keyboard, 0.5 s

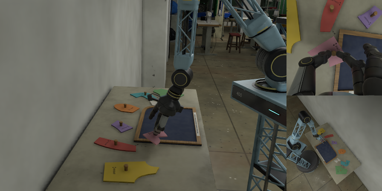R 68 590 1208, -36 93 12, 5 -10 99, 11, tips 0 -20 175, 30 96 176, 0 15 177, -30 96 176. Camera 681, 0 34 94, 100 -1 0

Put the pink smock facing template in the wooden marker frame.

> a21 r1 w37 q20 x11
